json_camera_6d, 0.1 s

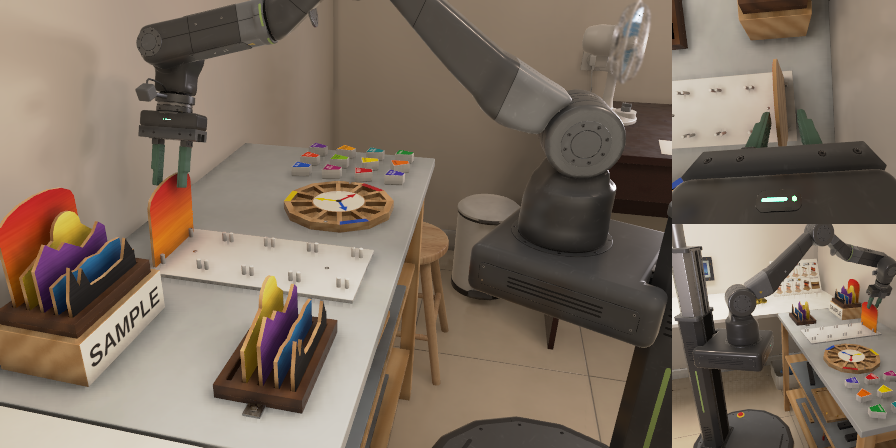R -301 -80 1103, -9 99 7, -97 -10 22, 37. Base. Camera 1344, 0 -90 -43
{"arm": {"position": [-0.301, -0.080, 1.103], "rotation": [-0.226, 0.052, -0.973, -0.970, -0.102, 0.220], "gripper": 0.037}, "base": [0.000, 0.000, 0.000]}

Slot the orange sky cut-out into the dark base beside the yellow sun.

{"arm": {"position": [-0.301, -0.079, 1.103], "rotation": [-0.226, 0.052, -0.973, -0.970, -0.103, 0.220], "gripper": 0.000}, "base": [0.000, 0.000, 0.000]}
